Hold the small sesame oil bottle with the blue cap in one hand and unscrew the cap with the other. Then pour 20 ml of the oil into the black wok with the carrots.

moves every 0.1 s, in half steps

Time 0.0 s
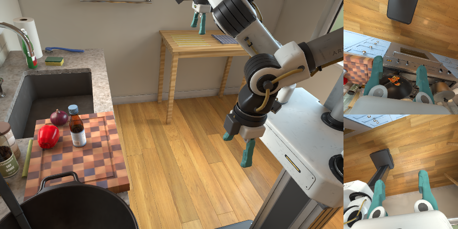C537 R535573488500600500471500596072e547537412 L551599351500600500529500404072e620510344

R503498499 L503498499
R503502499 L503502499
R504514498e500516500 L503514499e500516500
R504528498e500532500 L504530498e502532501
R504544498e500546500 L504546498e500546500
R503554499e498550499 L503556499e496548500
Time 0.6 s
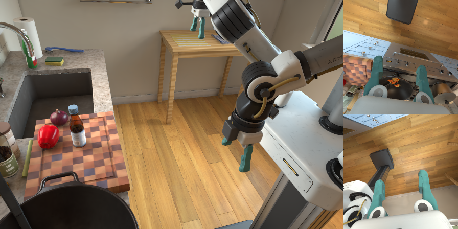C537 R535578488500600500471500596072e547542412 L551605351500600500529500404072e620514344

R504556500e498550499 L504558500e496548500
R503548499e500548500 L503548499e500546500
R503546499e500546500 L503546499e500546500
R504546498e500548500 L503544499e500546500
R504542498e500546500 L504544498e502546501
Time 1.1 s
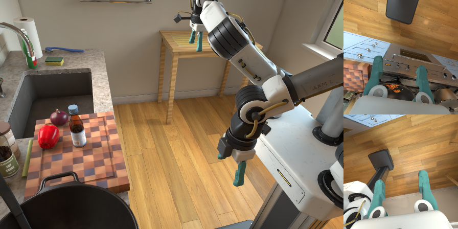C537 R536591488500600500471500596072e547554411 L551618351500600500529500404072e619526344

R503540499e500546500 L503542499e503546499
R503542499e502546501 L503542499e503546499
R503544499e500546500 L503542499e503546499
R504538498e502544501 L504536498e504546500
R504524498e502536501 L503526499e507538500
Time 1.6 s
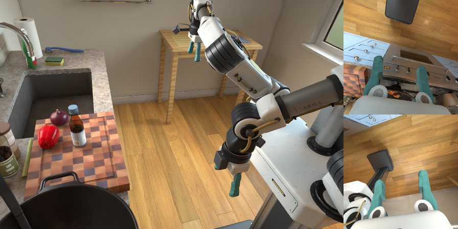C537 R535601488500600500471500596072e547565411 L551627351500600500529500404072e619537344

hold
R504500500
hold
hold
hold
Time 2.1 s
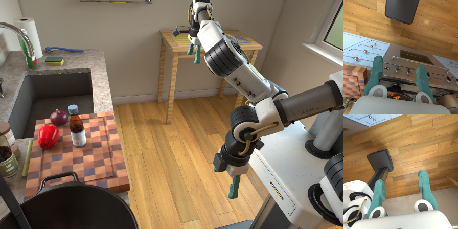C537 R536603488500600500471500596072e547567412 L551629351500600500529500404072e620540344

R492506490500500504500 L504500498500518500500
R479514481498500511500 L504500498500536500500
R457526463496502519500 L503498499500558500500
R438538447493502524500 L503498499500574500500
R424546436492502530500 L503500499502582501500
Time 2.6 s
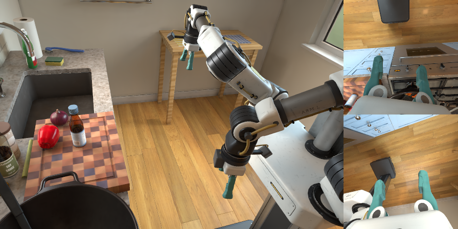C537 R526609481488599497472500596072e548568407 L551629351500600500488500401072e620540344

R419548433491502532500 L504500498502584501500
R417548432491502534500 L503500499500584500500
R418548435491504534500 L503498499500584500500
R418550435491504534500 L503498499500584500500
R416550434491502534500 L503498499500584500500
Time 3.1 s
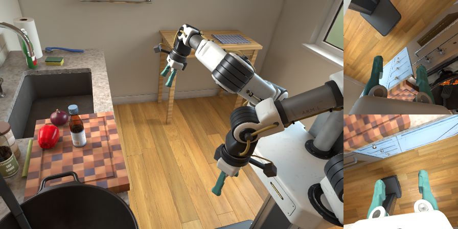C537 R505622465462592491474499597072e552571397 L551629351500600500427500431072e620540344

R415550431491502534500 L503500499500584500500
R417548432491502534500 L503500499500584500500
R417546432491504534500 L503500499500584500500
R417546432491504534500 L503498499500586500500
R418546435491502534500 L503498499500584500500
